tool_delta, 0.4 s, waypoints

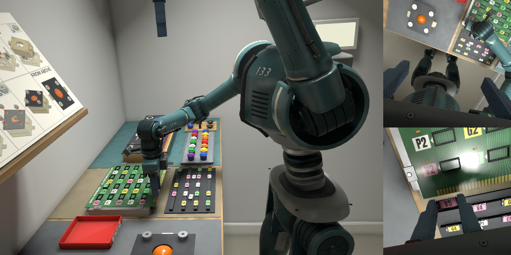R -153 552 953, 0 100 0, 8 0 100, 31. L -74 44 827, 0 100 0, -7 0 100, 110. Base. Camera 1482, -2 34 94, 100 7 0

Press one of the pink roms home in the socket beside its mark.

R591513500501501500484 L500500500 B500500500
